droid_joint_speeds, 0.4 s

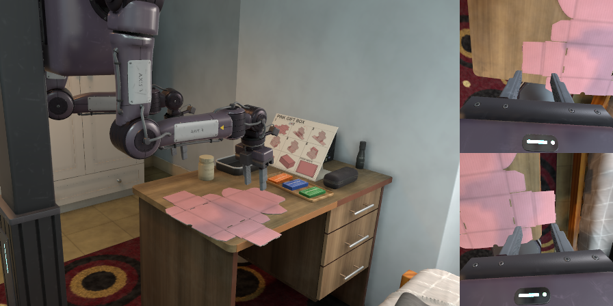R joints -4 -1 2 98 -2 -84 -3, 470 -230 178, 16 1 -99, 6 -100 0, 50. L joints -5 5 -17 100 3 -84 19, 448 139 179, 17 1 -99, 6 -100 0, 50. Torso joints 916. Base. Camera -351 -1006 610, 65 71 -29, 75 -66 4

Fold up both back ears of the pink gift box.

[-0.01, 0.00, 0.00, 0.01, 0.00, 0.01, 0.00, 0.54, 0.00, 0.00, 0.00, 0.00, 0.00, 0.00, 0.00, 0.54, 0.000, 0.045, -0.034, 0.046]
